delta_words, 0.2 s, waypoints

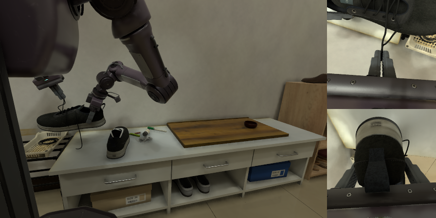R -365 240 752, -47 88 12, 25 26 -93, 81. L -512 147 777, 25 89 40, -90 36 -24, 3. Base. Camera 808, 1 25 97, 100 -2 0

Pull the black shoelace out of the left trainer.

R up 1 tipaway 0 close 10 L right 0 tipaway 0 open 9 B500500500
